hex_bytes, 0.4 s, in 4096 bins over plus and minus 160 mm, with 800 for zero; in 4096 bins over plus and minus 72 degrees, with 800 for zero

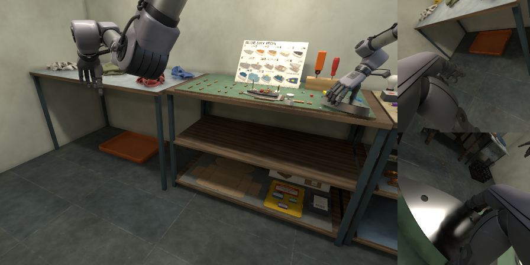R 684 313 1004, -7 99 15, -91 -1 -41, 96, tips 15 -9 123, 26 104 125, 5 104 126, -16 103 121, -39 99 105. L -379 216 833, 0 100 0, 46 0 -89, 96, tips 15 12 123, 26 -105 124, 5 -106 125, -16 -106 122, -40 -102 103. Base. Camera 1141, 0 43 90, 100 -1 0

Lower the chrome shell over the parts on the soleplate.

6FA7F36ED8008008002A680A8498108067B580A8007AB7FE8017F380180D7CD814800800800800800800000800800800800800800800800800800800800800800800800800800
